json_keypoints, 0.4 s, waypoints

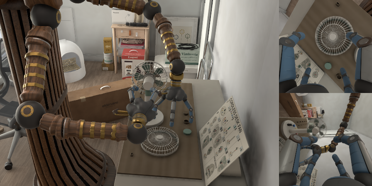R 524 -302 1158, 1 100 -2, 73 1 68, 80, tips 0 -50 179, 50 0 179, 0 50 179, -49 0 179. L 670 -159 940, -4 -34 -94, -100 6 2, 180, tips 0 100 179, 100 0 179, 0 -100 179, -100 0 179. Base. Camera 623 -1470 1886, -9 85 -52, 99 10 0
{"right": {"points": [523.8, -421.7, 1160.1, 487.8, -302.3, 1123.4, 561.0, -301.2, 1192.0], "thumb": [0.0, -50.0, 178.8], "index": [50.0, -0.4, 179.1], "middle": [-0.4, 49.9, 178.8], "ring": [-49.2, -0.1, 178.8]}, "left": {"points": [674.1, -118.1, 1053.1, 569.8, -153.5, 942.4, 769.5, -164.8, 938.5], "thumb": [0.0, 100.0, 179.1], "index": [99.6, -0.2, 179.0], "middle": [-0.3, -99.7, 179.3], "ring": [-99.6, 0.2, 179.3]}, "base": [0.0, 0.0, 0.000]}

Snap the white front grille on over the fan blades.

{"right": {"points": [523.8, -421.9, 1160.4, 487.8, -302.4, 1123.4, 561.1, -301.3, 1192.1], "thumb": [0.0, -50.0, 178.1], "middle": [-0.4, 50.3, 178.5], "ring": [-49.3, -0.3, 178.7]}, "left": {"points": [610.0, -198.6, 1008.0, 510.0, -209.0, 888.2, 710.1, -192.8, 888.0], "thumb": [0.0, 100.3, 178.3], "index": [100.2, -0.2, 178.9], "middle": [-0.2, -100.0, 179.3], "ring": [-99.9, 0.2, 179.2]}}
